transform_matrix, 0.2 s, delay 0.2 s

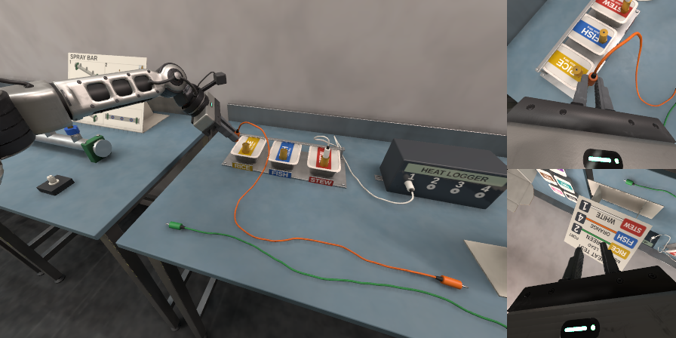R 123 -503 342, 81 -40 -42, 3 75 -66, 32. L 608 234 137, 39 -52 -76, -90 -41 -18, 14. Base. Head 17 38. Camera 123 25 421, 75 23 -61, 29 -96 0
right matrix: -0.580 0.028 0.814 0.123 -0.522 0.755 -0.398 -0.503 -0.625 -0.655 -0.424 0.342; gripper: 0.032
left matrix: 0.214 -0.895 0.391 0.608 -0.748 -0.408 -0.523 0.234 0.628 -0.180 -0.757 0.137; gripper: 0.014
base: 0.000 0.000 0.000
head: 0.296 0.661

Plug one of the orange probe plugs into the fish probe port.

left matrix: 0.277 -0.896 0.347 0.631 -0.588 -0.444 -0.676 0.166 0.760 -0.017 -0.650 0.139; gripper: 0.000
